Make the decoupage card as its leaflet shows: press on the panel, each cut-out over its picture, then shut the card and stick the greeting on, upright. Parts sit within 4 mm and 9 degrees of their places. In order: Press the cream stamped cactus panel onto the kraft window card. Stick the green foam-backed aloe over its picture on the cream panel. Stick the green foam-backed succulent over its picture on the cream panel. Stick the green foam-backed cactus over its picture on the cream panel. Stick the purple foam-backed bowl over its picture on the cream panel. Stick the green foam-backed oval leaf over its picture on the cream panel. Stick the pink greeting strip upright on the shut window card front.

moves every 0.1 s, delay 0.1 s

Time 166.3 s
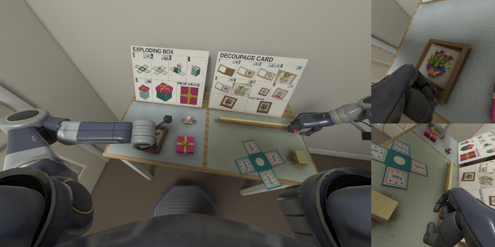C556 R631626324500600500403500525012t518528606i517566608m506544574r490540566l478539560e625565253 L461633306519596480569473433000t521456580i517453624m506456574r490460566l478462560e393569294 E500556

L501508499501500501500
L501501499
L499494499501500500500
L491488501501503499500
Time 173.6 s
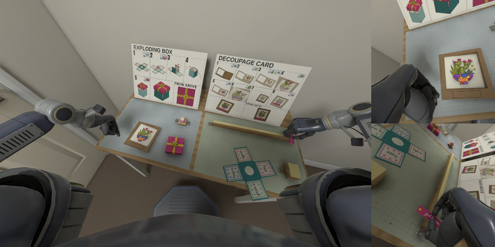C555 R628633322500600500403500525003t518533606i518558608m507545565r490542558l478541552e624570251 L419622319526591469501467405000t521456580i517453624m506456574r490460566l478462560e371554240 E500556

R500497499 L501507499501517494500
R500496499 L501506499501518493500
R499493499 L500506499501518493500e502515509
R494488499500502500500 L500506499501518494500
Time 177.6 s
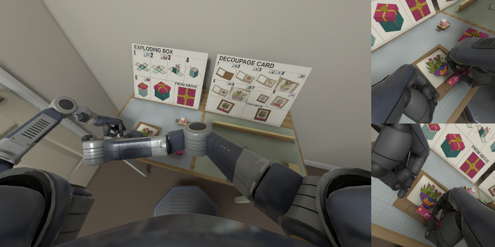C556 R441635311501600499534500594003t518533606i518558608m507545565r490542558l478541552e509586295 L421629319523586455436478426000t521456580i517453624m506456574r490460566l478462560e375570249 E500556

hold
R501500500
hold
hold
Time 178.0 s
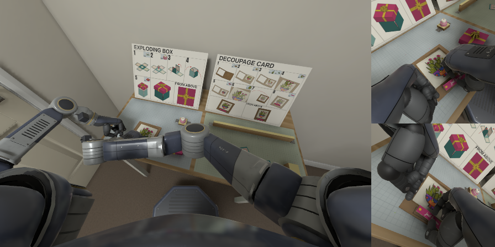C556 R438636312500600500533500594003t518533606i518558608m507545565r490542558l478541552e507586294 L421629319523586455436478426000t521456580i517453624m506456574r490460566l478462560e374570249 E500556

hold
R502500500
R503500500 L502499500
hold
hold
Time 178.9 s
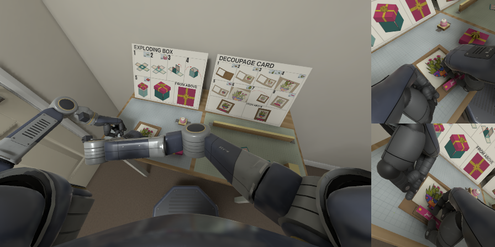C556 R439637312500600500531500595003t518533606i518558608m507545565r490542558l478541552e509587295 L422629319523586455436478426000t521456580i517453624m506456574r490460566l478462560e375570250 E500556

R501504501500490501500 L516507494
R501503500 L514506494
L510504496
R500499499501500500500
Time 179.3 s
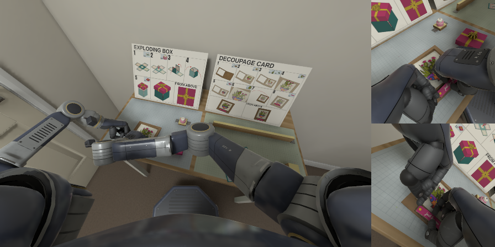C556 R439639313500600500518500598003t518533606i518558608m507545565r490542558l478541552e512589297 L428633316523586454436478426000t521456580i517453624m506456574r490460566l478462560e375573249 E500556

R500499499 L502500499
hold
hold
R501500499 L504501498
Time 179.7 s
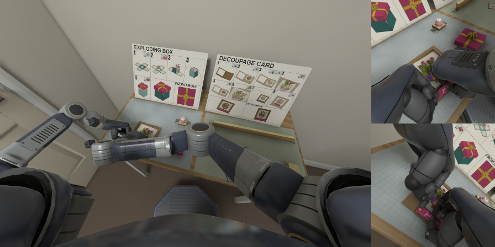C556 R439639313500600500518500598003t518533606i518558608m507545565r490542558l478541552e512588297 L429633316523586455436478426000t521456580i517453624m506456574r490460566l478462560e375573249 E500556

R501501499 L506503497501500500500
R501503499 L506505496e500501499
R501504499500501500500 L506506496
R501503499 L504506498
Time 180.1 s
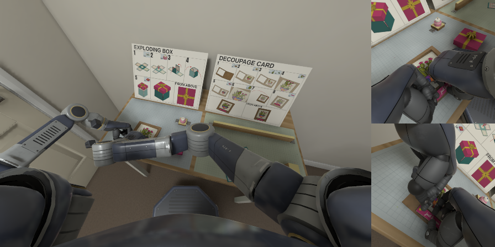C556 R439640313500600500518500598003t518533606i518558608m507545565r490542558l478541552e512589296 L430634316523586455436479426000t521456580i517453624m506456574r490460566l478462560e375573249 E500556

R501501499500501500500 L503505499
R501500499 L502504499
L502503498
L501502498
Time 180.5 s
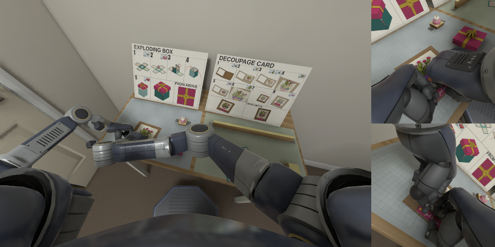C556 R439641313500600500520500598003t518533606i518558608m507545565r490542558l478541552e512589296 L432637315523586455436479426000t521456580i517454624m506456574r490460566l478462560e376575249 E500556

hold
hold
Li499497501
Li499496501
R500498499
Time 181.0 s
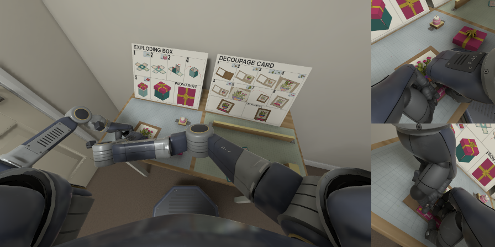C556 R439641313500600500520500598003t518533607i518558608m507545565r490542558l478541552e511589296 L432637315523586455436479426000t521456580i518455624m506456574r490460566l478462560e375575249 E500556

Li499495502
Li499495502
Rt500504498i501495499r500501499
Li499494502
Ri501496498 Li499493502
Rt500503498i500499499m500499502r500500502l501500501
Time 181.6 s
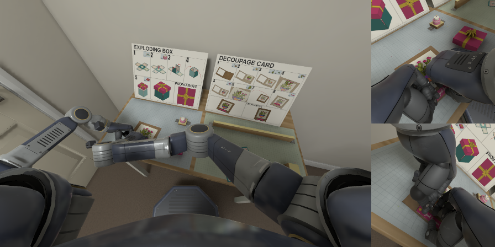C556 R439641313500600500520500598003t518533607i519557608m507545565r490542557l478541552e511589296 L432637315523586455436479426000t521456580i518454624m506456574r490460566l478462560e375575249 E500556

Rt500499499i499503499m500499505r500497504l500500503 Li499492502
Rt500497499i499506500m500498508r500499505l500499503 Li499493502
Ri499507500m500500506r500499503l501498506 Li499492502
Rt500497499m500500505r500500502l501498505
Rr500500502l501499503
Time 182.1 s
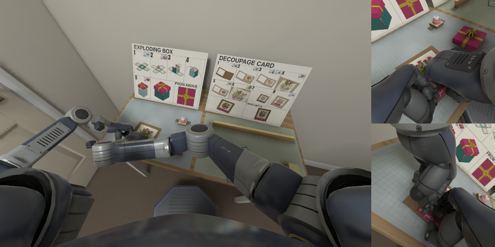C556 R439641313500600500520500598006t517531607i518562608m507543572r490541562l478540556e511589296 L432637315523586455436479426000t521456580i518455624m506456574r490460566l478462560e376575249 E500556

Rt501498499r500500502l500500501
Rt501498499r500500502 Li498491503
Ri500502501r500500502
Rt501498499
Li498489503
Rr500500501 Li498488503
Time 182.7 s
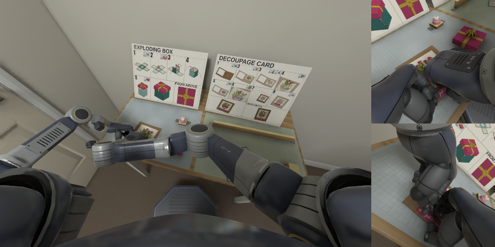C556 R439641313501600500520499598009t517530607i518564607m507543574r490540565l479539559e511589296 L432637315523586455436479426000t521456580i518455624m506456574r490460566l478462560e375575249 E500556

R501495498i499502501
R502493498499499501500
R506492495497498501500
R510493490495497501500i500499500e511500508
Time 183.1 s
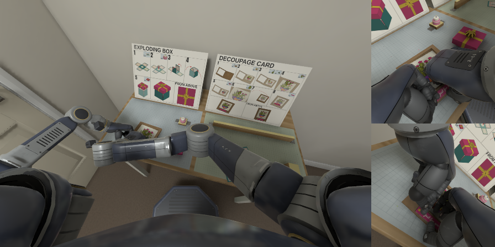C556 R439640313500600499519501598011t519529607i517565608m507543574r490540566l479539559e512589296 L432636315523586455436479426000t521456580i518456623m506456574r490460566l478462560e376575249 E500556

R512494486491496502500
R510495485488494502500t496500498
R507497488489495502500t496500498 L500501499i497487503
R504500492493497501500 L500498499i497486503
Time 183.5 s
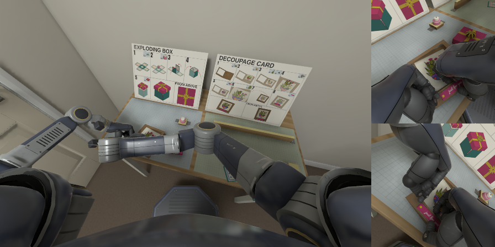C556 R443638307498599486512514598009t519530606i517565608m507543574r490540566l479539559e517590299 L432636315523586455436479426000t521456580i518454624m506456574r490460566l478462560e375574249 E500556

R502502495496498500500t497499499 L503496498i497486503
R502504497t498500499i500499499 L506495496i499494501
R502504499t499501499 L508496496i501504499
R501503500 L509499496i501506498
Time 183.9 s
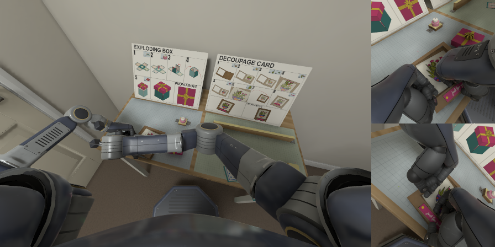C556 R444639305498598481510519598010t516528605i518565608m507543574r490540566l479539559e519592299 L433635314523586455436479426000t521456580i516446626m506456574r490460566l478462560e375574248 E500556

Rt500502499 L507503497i501504499
L503505499
Rt501502500 L501505500
L500504500
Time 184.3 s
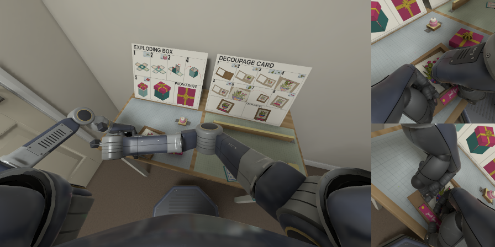C555 R443640306498598481510519598010t516529605i518564607m507543574r490540566l479539559e519592299 L435636314523586455436479426000t521456580i517452625m506456574r490460566l478462560e375575249 E500556

Ri500499501
Rt501501500
Rt501501500
Li499499500
Rt501501500
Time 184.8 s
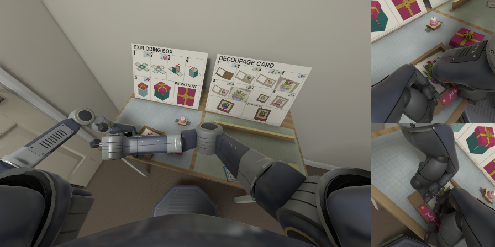C555 R443640306498598481510519598009t517530606i518564608m507543574r490540566l479539559e519592299 L435637314523586455436479426000t521456580i518453624m506456574r490460566l478462560e376576249 E500556

Rt501497500i499504500
Rt501491501i499509500 L500497499i499498501
Rt501490501i499511500 L498493500i499497501e498494500
R502499498t500490502i498511500 L492486502i499500500e497490500
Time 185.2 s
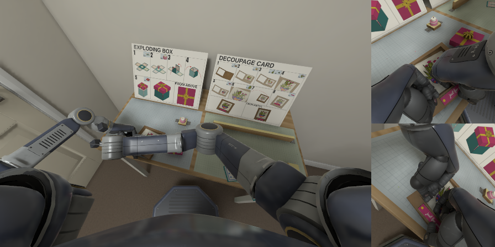C556 R443640306498598481510519598015t517525607i517567607m507543574r490540566l479539559e519592299 L435637314523586455436479426000t521456580i517451625m506456574r490460566l478462560e376575248 E500556

R502494498t499498500i499508501 L486480505i500501500e497489501
R505486498t499501499 L480475509e497487502
R509477497i500499500 L477470512e497485505
R515469494i501496500 L477468513e497484507
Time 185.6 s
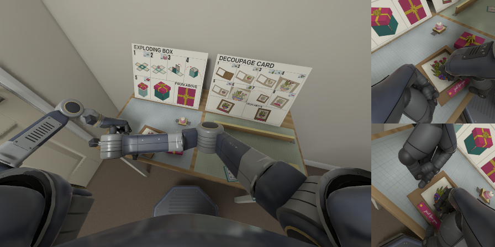C556 R445636305498598481510519598024t517521607i516577608m507543574r490540566l479539559e520591300 L427628317523587455436479426000t521456580i517452625m506456574r490460566l478462560e374571249 E500556

R520465492 L480469512e498485509
R522464492i500497500 L485476508e499489507
R520466492e506489510 L491485505e500493505
R515475493e505483512 L496493502
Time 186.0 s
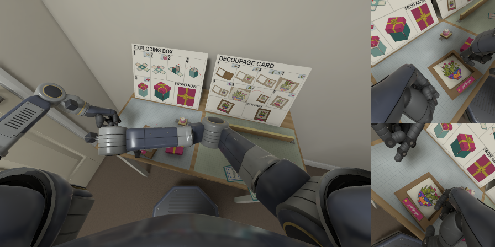C556 R454619302498598481510519598021t517521606i517572608m507543574r490540566l479539559e524587305 L419615322523586455436479426000t521456580i517452624m506456574r490460566l478462560e373563252 E500556

R510484496e504480512
R506492497e503486508
hold
hold
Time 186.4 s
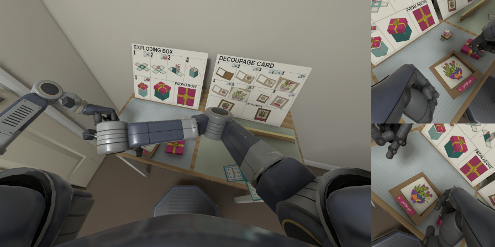C556 R457615301498598481510519598021t517521606i517572608m507543574r490540566l479539559e525582308 L418615322523586455436479426000t521456580i517452624m506456574r490460566l478462560e373563252 E500556

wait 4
R501500499 L501499499
hold
hold
R497507498500502500500e498498500
R493515496500504500500e495495500
R490524494500507500500e491493499
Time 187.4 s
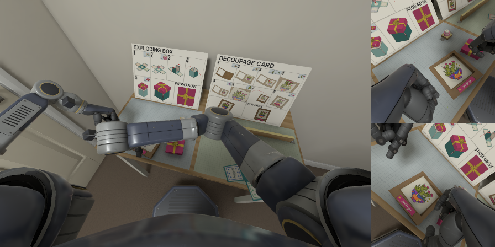C556 R456616300498598481511519597021t517521606i517572608m507543574r490540566l479539559e525581308 L418615322523586455436479426000t521456580i517452624m506456574r490460566l478462560e373563252 E500556

R487530494500509501500e488499495
R487531494499509501500e487507491
R489530494499508500500e488511489
R493524496500505500500e492510491
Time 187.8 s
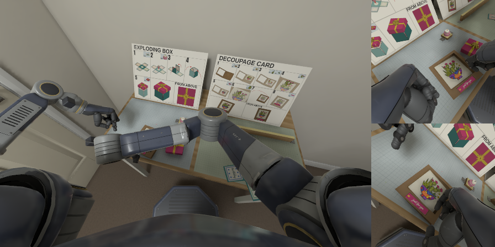C556 R450628298495598480523520595021t517521606i517572608m507543574r490540566l479539559e520581306 L418615322523586455436479426000t521456580i517452624m506456574r490460566l478462560e373563252 E500556

R497518498500503501500e497507494
R500512499500501501500
R501508499
R501506499
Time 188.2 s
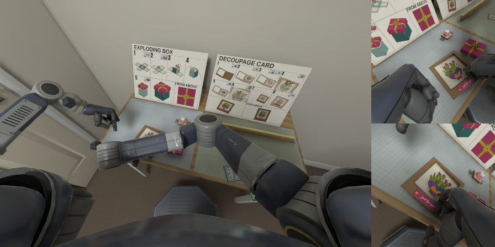C556 R448638297494598480528521594021t517521606i517572608m507543574r490540566l479539559e518585303 L418615322523586455436479426000t521456580i517452624m506456574r490460566l478462560e373563252 E500556

R501505499
R501503499
R501502499
hold
